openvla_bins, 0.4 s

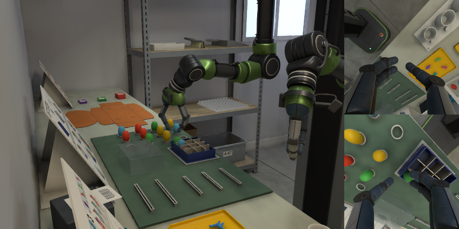R 8 46 1192, 2 96 27, 93 8 -37, 33, tips 0 -26 146, 12 25 147, -12 25 147. L 284 83 731, 2 96 28, -45 25 -86, 16, tips 0 17 146, 12 -16 146, -12 -16 146. Base. Camera 1266, -2 -96 -27

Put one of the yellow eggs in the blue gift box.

111 132 167 128 128 128 69 128 128 128 128 128 128 128 128 127 128 128 128 128 128 128 31 128 128 128 128 128 128 128 128 128 128 128 128
